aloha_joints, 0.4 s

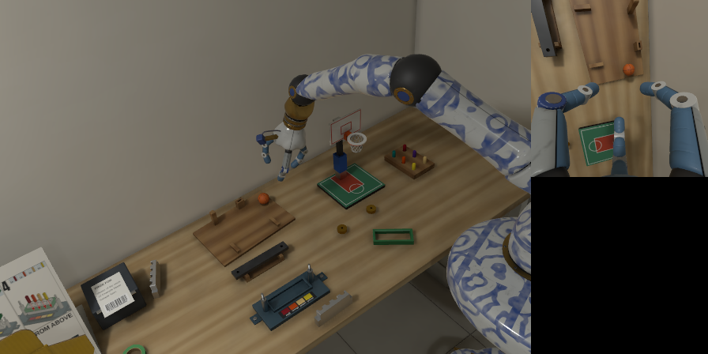R joints -10 51 -17 68 32 48 34, 718 49 164, 29 18 -94, 62 -78 4, 67, tips 0 -41 146, 36 21 147, -36 20 147. Torso joints 575. Base. Camera -29 798 1002, 57 -52 -63, -75 -64 -15
[-0.169, 0.897, -0.295, 1.187, 0.553, 0.841, 0.587, 0.47, 0.000, -0.041, 0.146, 0.036, 0.021, 0.147, -0.036, 0.020, 0.147, 0.575, 0.000, 0.000, 0.000]

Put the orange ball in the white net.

[-0.144, 1.136, -0.271, 0.962, 0.629, 0.758, 0.714, 0.48, 0.000, -0.042, 0.146, 0.036, 0.021, 0.147, -0.037, 0.020, 0.147, 0.575, 0.000, 0.000, 0.000]
